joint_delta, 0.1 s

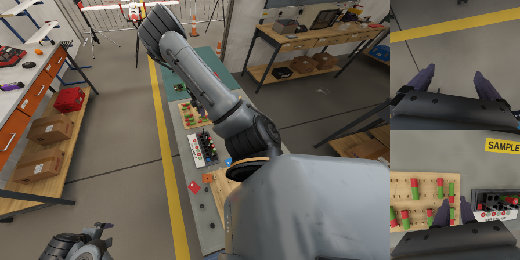R joints 125 31 119 107 29 29 97, 169 -634 98, -24 8 -97, -51 84 20, 27. L joints 28 -8 -29 79 22 -108 9, 534 30 20, 0 0 -100, 0 100 0, 94. Torso joints 444. Base. Head -85 55. Camera 166 -72 716, 5 -57 -82, -100 -8 0

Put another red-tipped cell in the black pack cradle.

R444476544448443528573500 L500500501500500500500500 B500500500 E500500
